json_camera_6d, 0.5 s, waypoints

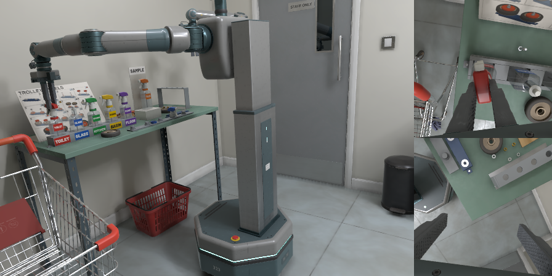R -83 -579 2152, 7 96 26, -27 -23 93, 125. L -750 -156 1500, 8 96 26, 35 -27 90, 23. Base. Camera 1222, -8 -96 -26
{"right": {"position": [-0.083, -0.579, 2.152], "rotation": [-0.960, 0.141, -0.244, -0.272, -0.235, 0.933], "gripper": 0.125}, "left": {"position": [-0.750, -0.156, 1.500], "rotation": [-0.934, -0.024, 0.356, 0.348, -0.271, 0.897], "gripper": 0.023}, "base": [0.000, 0.000, 0.000]}

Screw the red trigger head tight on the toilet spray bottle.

{"right": {"position": [-0.083, -0.579, 2.152], "rotation": [-0.960, 0.141, -0.244, -0.272, -0.235, 0.933], "gripper": 0.125}, "left": {"position": [-0.750, -0.155, 1.501], "rotation": [-0.933, -0.025, 0.359, 0.352, -0.272, 0.895], "gripper": 0.057}, "base": [0.000, 0.000, 0.000]}
